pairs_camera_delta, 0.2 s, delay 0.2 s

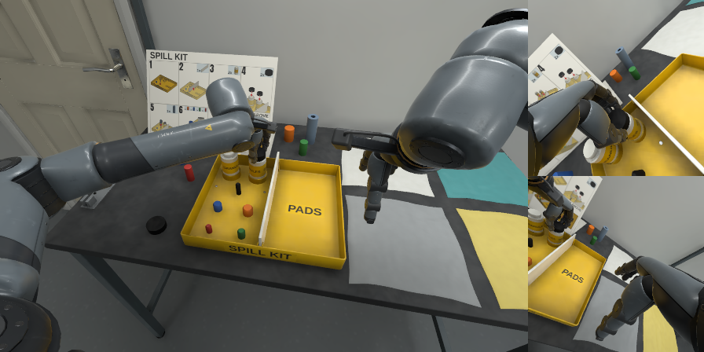R 180 20 426, 0 73 69, 30 -66 69, 96, tips 17 -13 122, 29 106 123, 6 107 125, -18 107 121. L -16 -64 680, 1 73 69, -34 65 -68, 37, tips 16 -19 123, 26 -73 125, 6 -74 125, -14 -67 121. Base. Head 17 43. Camera 521, 0 -73 -69

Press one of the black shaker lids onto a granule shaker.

R: position x=+0 y=+0 z=+0 | L: position x=+0 y=+6 z=+6 grip=-15 thumb thumb_x=+3 thumb_y=-26 thumb_z=-7 index index_x=-1 index_y=+16 index_z=-4 middle middle_x=+0 middle_y=+10 middle_z=-3 ring ring_x=+0 ring_y=+0 ring_z=+0 | base forward=+0 left=+0 turn_left=+0.0
